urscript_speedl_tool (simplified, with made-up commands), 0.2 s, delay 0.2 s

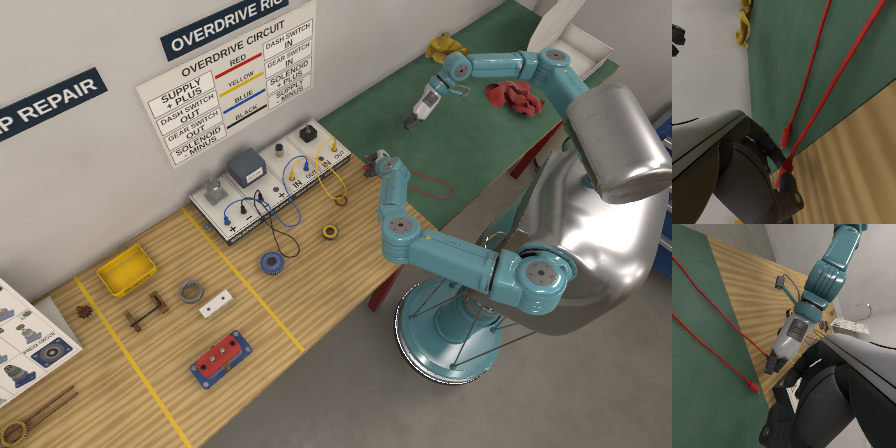R 315 994 927, -34 92 20, -52 0 -85, 13, tips 17 27 106, 17 67 108, 7 44 74. L 188 1114 822, -54 82 20, -34 1 -94, 2, tips 18 -35 106, 18 -58 107, 7 -44 67. Base. Camera 1141, 7 88 48, 100 -8 0

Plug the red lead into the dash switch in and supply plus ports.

right: speedl(in_tool([0.009, 0.073, 0.159, -0.04, -0.19, -0.28]), a=5)
right: rq_move(220)
right: set_thumb([0.000, 0.000, 0.000])
right: set_index([0.000, 0.000, 0.000])
right: set_middle([0.000, 0.000, 0.000])
left: speedl(in_tool([-0.032, 0.104, -0.167, 0.23, 0.32, -0.37]), a=5)
left: rq_move(255)
left: set_thumb([-0.003, -0.009, -0.006])
left: set_index([-0.003, 0.011, -0.005])
left: set_middle([0.000, -0.005, -0.005])
set_base([0.000, 0.000, 0.00])
